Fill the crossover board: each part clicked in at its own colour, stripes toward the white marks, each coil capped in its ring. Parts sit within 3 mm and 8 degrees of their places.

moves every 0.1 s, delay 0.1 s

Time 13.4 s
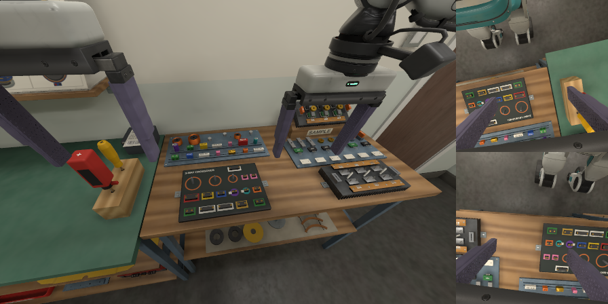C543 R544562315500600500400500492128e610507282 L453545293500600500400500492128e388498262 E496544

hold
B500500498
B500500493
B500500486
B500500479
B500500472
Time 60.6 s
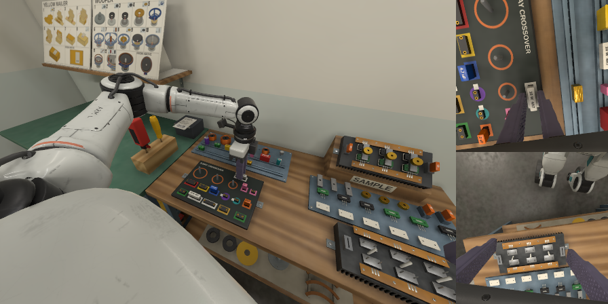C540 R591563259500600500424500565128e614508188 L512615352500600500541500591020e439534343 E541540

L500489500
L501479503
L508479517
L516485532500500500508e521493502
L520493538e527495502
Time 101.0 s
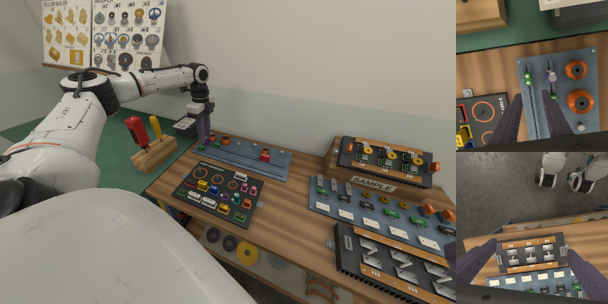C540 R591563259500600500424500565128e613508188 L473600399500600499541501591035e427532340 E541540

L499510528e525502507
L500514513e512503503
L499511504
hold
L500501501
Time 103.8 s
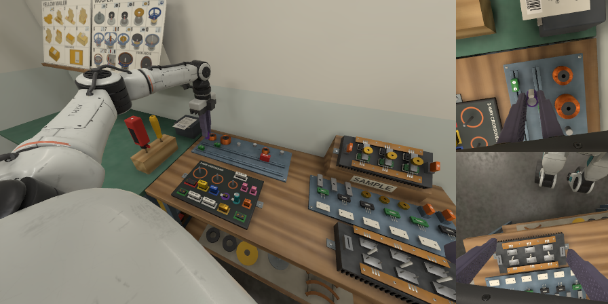C540 R591563259500600500424500565128e613508188 L475598399500600501541499591020e429531340 E541540

L516495450e479496492
L516499449498500500500
L516501449
L516501449
L516501449
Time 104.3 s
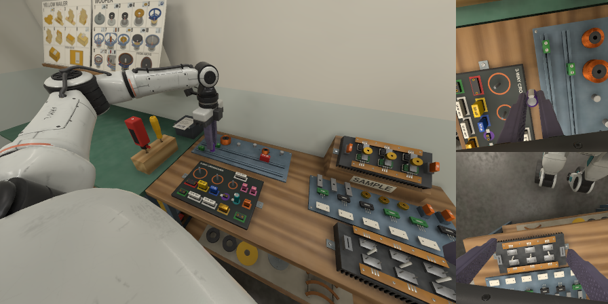C540 R591563259500600500424500565128e614508188 L483597372500600501541499591020e418531336 E541540

L516501449
L516501448e501496500
L516501448e506495502
L516500449e510496504
L516503452e513495505
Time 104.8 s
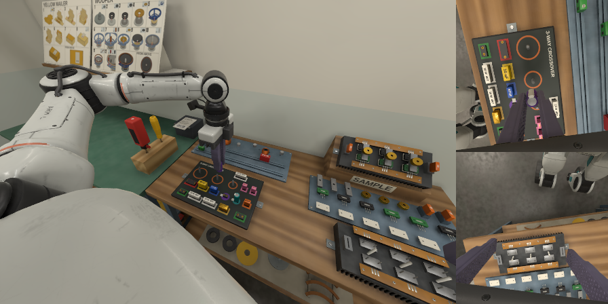C540 R591563259500600500424500565128e614508188 L492597344500600501541499591020e417530335 E541540

L512514463
L507524477
L503525489
L501520497
L501511500
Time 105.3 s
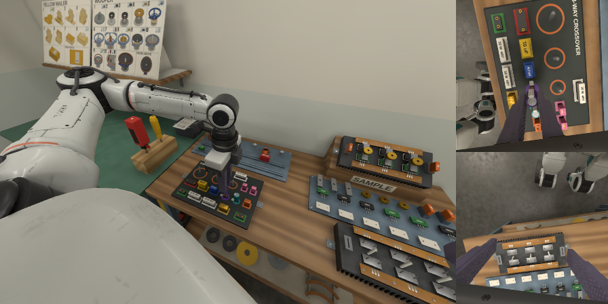C540 R591563259500600500424500565128e614508188 L497606330500600500541500591020e423530338 E541540

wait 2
L500500500
hold
L500502500
L500504501
L500505501
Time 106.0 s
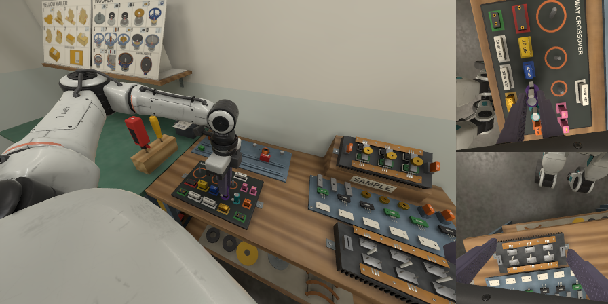C540 R591563259500600500424500565128e614508188 L497608330500600500541500591020e423532338 E541540

L500506500
L499508500
L499511500
L499515500
L499517500
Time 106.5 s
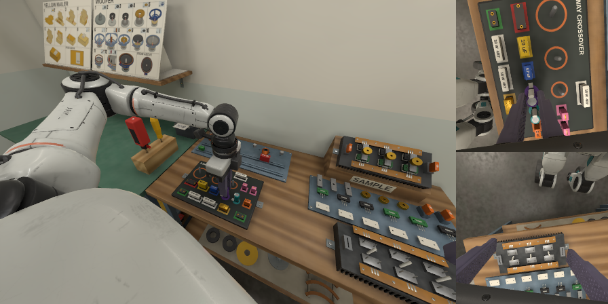C539 R591563259500600500424500565128e614508189 L497611331500600500541499591020e423533339 E541540

L499515500
L499513500
L499506500
L499499500
L499498500
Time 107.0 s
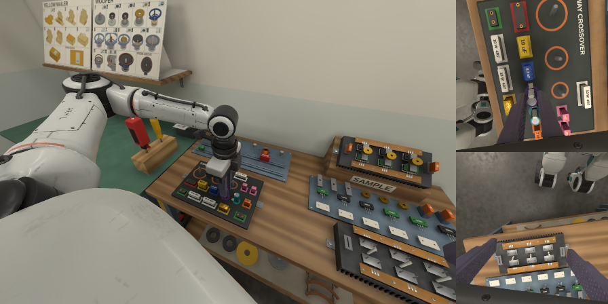C540 R591563259500600500424500565128e613508188 L497611330500600500541500591020e423533338 E541540

hold
hold
hold
L499498500500500500511
hold
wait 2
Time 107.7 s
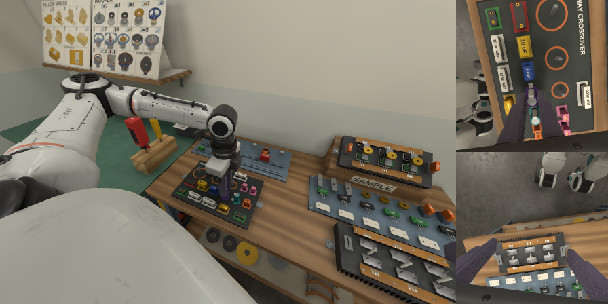C540 R591563259500600500424500565128e613508188 L497611330501600500541500591020e423533338 E541540

hold
L500499500
L501498500
L501488500e501492499
L501478502
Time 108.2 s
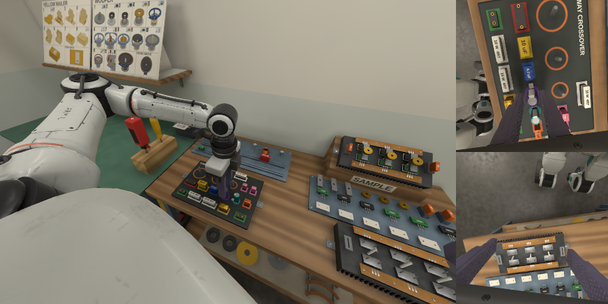C540 R591563259500600500424500565128e614508188 L497610330500600500541500591031e423533338 E541540

L509471510
L519471520
L529481530
L535492537
L537498540e539494508
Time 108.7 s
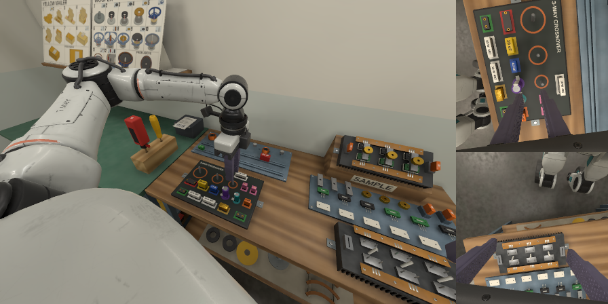C540 R591562259500600500424500565128e613508188 L505597339500600500541500591031e429526340 E541540

L538500541e541495506
L538501541e543498504
L539501540
L539501541
L537504540
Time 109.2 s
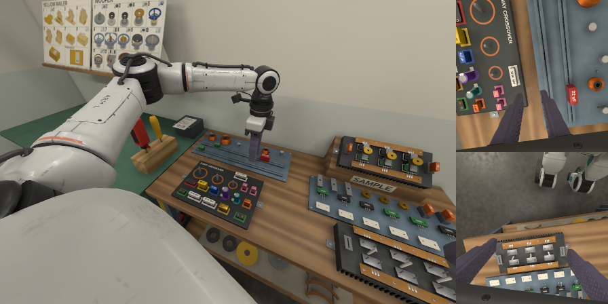C540 R591563259500600500424500565128e614508188 L527596363500600499541501591031e458526342 E541540

L531512534
L523520525
L512523515
L503521506
L500513501
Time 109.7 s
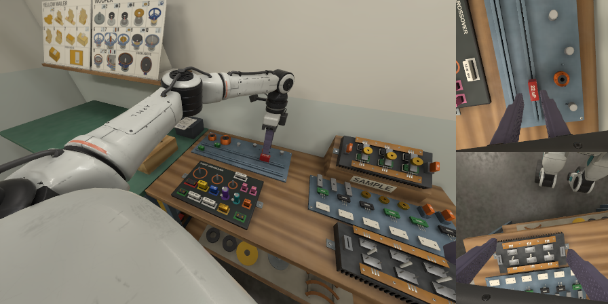C540 R591563259500600500424500565128e613508188 L539605376500600499541501591031e474533340 E541540

hold
hold
hold
L500510501e502502500
L500518501e503505500
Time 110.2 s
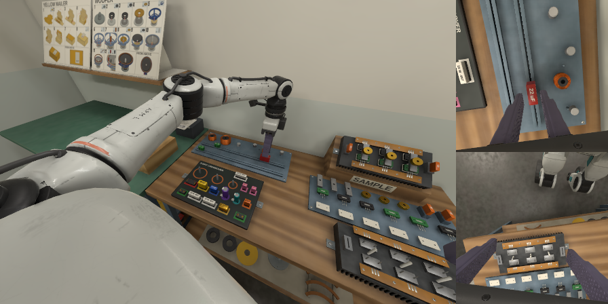C540 R591563259500600500424500565128e614508188 L540607376500600500541500591031e474534340 E541540

L500517500
L500511500
L499506500
hold
hold
